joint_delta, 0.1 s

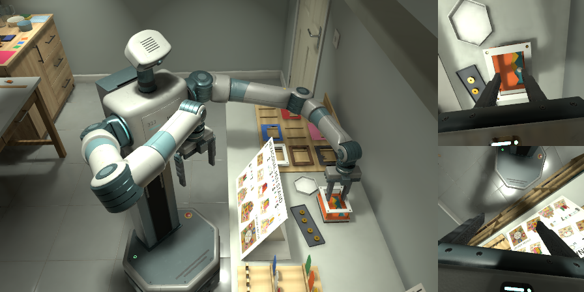R joints 113 22 -82 132 -64 88 -69, 359 -45 337, 0 0 -100, 0 100 0, 128. L joints 75 47 -78 75 80 -88 -17, 694 407 82, 0 0 -100, 70 72 0, 51. Torso joints 739. Base. Camera 1036 -586 1227, -54 52 -67, 71 71 -3

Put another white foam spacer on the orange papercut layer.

L494498499497497506499503 B500500500
